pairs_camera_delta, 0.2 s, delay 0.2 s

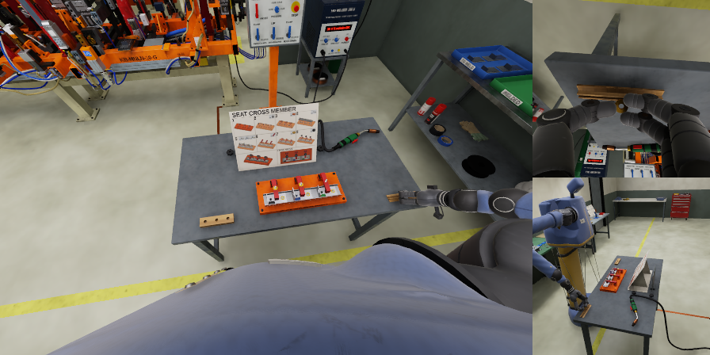R 659 83 900, -6 2 100, -99 13 -6, 7, tips 0 -19 159, 15 12 161, -15 10 160. Base. Head -8 58. Camera 845, -1 -53 -85

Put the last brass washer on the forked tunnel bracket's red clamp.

position x=-95 y=-26 z=-17 rotation rx=-6.5 ry=-1.3 rz=-22.5 grip=-7 thumb thumb_x=+0 thumb_y=+4 thumb_z=-2 index index_x=+0 index_y=-4 index_z=-2 middle middle_x=+0 middle_y=-3 middle_z=-1 | base forward=+0 left=+0 turn_left=+0.0
